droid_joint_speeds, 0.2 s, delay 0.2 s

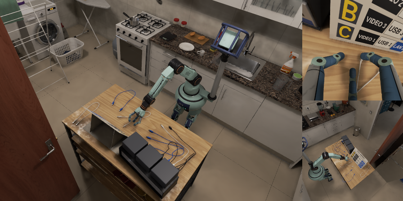R joints 14 35 101 -11 -3 104, 641 -172 93, 63 -17 -75, -28 -96 -1, 46, tips 0 -31 147, 26 16 146, -27 16 146. Torso joints 291. Base. Camera 1499 601 1574, -57 -40 -72, -62 78 6

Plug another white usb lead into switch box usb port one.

[0.10, 0.18, -0.12, -0.06, -0.02, 0.07, 0.68, 0.000, 0.000, 0.000, 0.000, 0.000, 0.000, 0.000, 0.000, 0.000, 0.000, 0.000, 0.000, 0.00]
